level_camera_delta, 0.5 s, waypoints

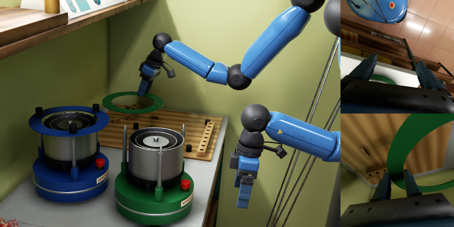R -82 547 1655, -31 94 14, -37 1 -93, 33. L 225 619 1022, -6 100 0, -8 0 -100, 94. Base. Camera 719, 2 36 93, 100 -5 0

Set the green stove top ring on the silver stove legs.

R483455374499434500467 L500500500
